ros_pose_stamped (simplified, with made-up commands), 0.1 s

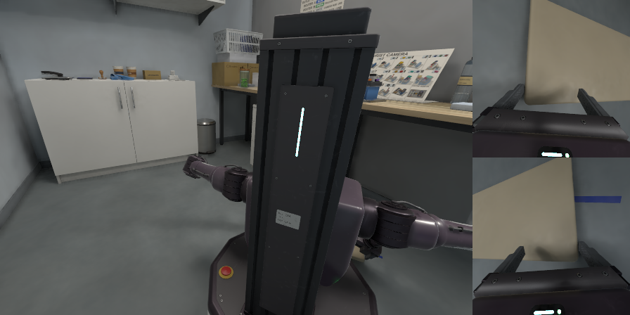R 459 -244 76, 39 30 -87, 2 -95 -32, 110. L 459 221 76, 38 -31 -87, -2 -95 33, 110. Base. Camera -519 -53 868, 84 40 -37, 44 -90 2
right_pose: {position: {x: 0.4590, y: -0.2436, z: 0.0763}, orientation: {x: -0.967, y: 0.021, z: -0.198, w: 0.161}}
right_gripper: {position: 0.1100}
left_pose: {position: {x: 0.4594, y: 0.2215, z: 0.0762}, orientation: {x: 0.967, y: 0.021, z: 0.194, w: 0.164}}
left_gripper: {position: 0.1100}
base: {forward: 0.0000, left: 0.0000, turn_left: 0.000}

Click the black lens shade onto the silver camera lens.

right_pose: {position: {x: 0.4590, y: -0.2407, z: 0.0775}, orientation: {x: -0.966, y: 0.021, z: -0.198, w: 0.166}}
right_gripper: {position: 0.1099}
left_pose: {position: {x: 0.4595, y: 0.2186, z: 0.0774}, orientation: {x: 0.966, y: 0.020, z: 0.194, w: 0.170}}
base: {forward: -0.0016, left: 0.0037, turn_left: -0.005}
